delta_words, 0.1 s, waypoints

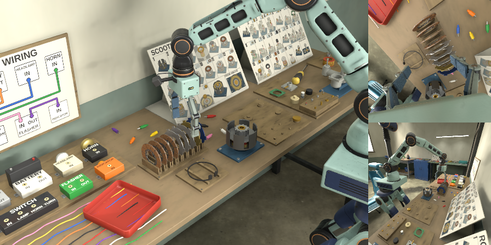R -17 807 1276, 0 100 0, -46 0 89, 119. Base. Camera 1778, -1 53 85, 100 2 0

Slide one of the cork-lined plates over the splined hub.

R left 50 near 20 ccw 7 B501500500
